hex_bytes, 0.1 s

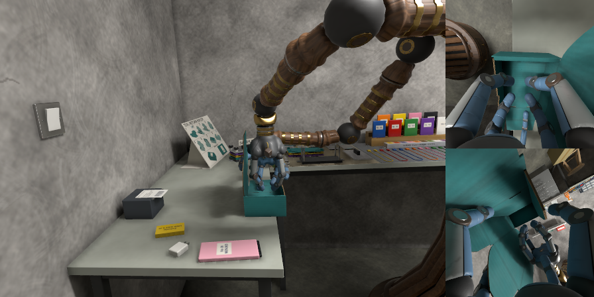R 143 347 1091, -16 34 -93, 22 -90 -37, 153, tips 0 -84 179, 90 0 179, 0 88 179, -90 0 179. L 133 344 940, -1 100 2, -77 1 -64, 38, tips 0 29 179, 29 0 179, 0 -28 179, -30 0 179. Base. Camera 1236, -2 21 98, 100 8 0

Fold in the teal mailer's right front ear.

8008008008008008002958008008008008008008008008008008008007E27F68C67EE803804CF2800800800800800800800800800800800800800800800
